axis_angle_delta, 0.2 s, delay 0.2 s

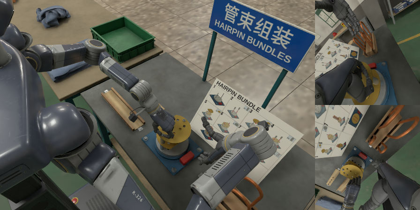R 453 -311 303, -1 95 -30, -7 -30 -95, 96, tips 15 -36 106, 21 130 107, 4 131 108, -12 130 105, -30 124 85. L 417 -153 150, 1 0 -100, -34 94 -1, 3, tips 21 -34 106, 19 -57 108, 7 -45 63, -10 -43 56, -22 -41 51. Base. Camera 71 -527 942, 42 50 -76, 77 -63 1

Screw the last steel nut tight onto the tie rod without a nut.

right position: 0.0 0.0 0.0; thumb: 0.0 0.0 0.0; index: 0.0 -0.1 0.0; middle: 0.0 -0.1 0.0; ring: 0.0 -0.1 0.1; little: 0.0 0.1 -0.1
left position: -0.1 -0.1 -0.2; rotation: 0.66 0.25 -0.71 0.2; gripper: 1.2; thumb: 0.0 0.7 0.1; index: -0.1 -0.8 0.0; middle: 0.0 0.1 0.3; ring: 0.0 0.2 0.2; little: 0.1 0.1 0.1
base: 0.0 0.0 0.0
